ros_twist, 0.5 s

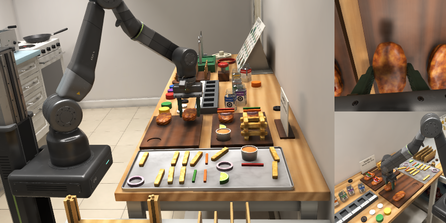R 469 246 53, 0 -1 -100, -100 -5 0, 57. Base. Camera 698 -1141 580, -21 92 -34, 98 19 -9

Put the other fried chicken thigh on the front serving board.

twist: {linear: {x: -0.014, y: 0.023, z: -0.038}, angular: {x: 0.00, y: 0.00, z: 0.01}}
gripper: {position: 0.056}
cmd_vel: {linear: {x: 0.000, y: 0.000}, angular: {z: 0.000}}
